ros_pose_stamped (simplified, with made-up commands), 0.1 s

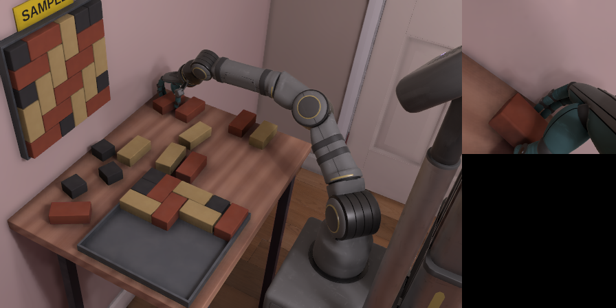R 678 -188 28, 13 -3 -99, 95 -27 14, 49, tips 13 8 105, 17 70 105, 3 70 105. Base. Camera -24 886 940, 31 -69 -66, -88 -47 7
pose: {position: {x: 0.6775, y: -0.1879, z: 0.0281}, orientation: {x: 0.796, y: 0.601, z: 0.043, w: 0.054}}
gripper: {position: 0.0494}
thumb: {thumb_x: 0.0128, thumb_y: 0.0080, thumb_z: 0.1045}
index: {index_x: 0.0175, index_y: 0.0700, index_z: 0.1052}
middle: {middle_x: 0.0034, middle_y: 0.0701, middle_z: 0.1050}
base: {forward: 0.0000, left: 0.0000, turn_left: 0.000}

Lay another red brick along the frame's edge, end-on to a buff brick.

pose: {position: {x: 0.6776, y: -0.1880, z: 0.0274}, orientation: {x: 0.796, y: 0.602, z: 0.043, w: 0.054}}
gripper: {position: 0.0484}
thumb: {thumb_x: 0.0128, thumb_y: 0.0096, thumb_z: 0.1045}
index: {index_x: 0.0175, index_y: 0.0684, index_z: 0.1052}
middle: {middle_x: 0.0034, middle_y: 0.0687, middle_z: 0.1049}
base: {forward: 0.0001, left: 0.0000, turn_left: 0.000}
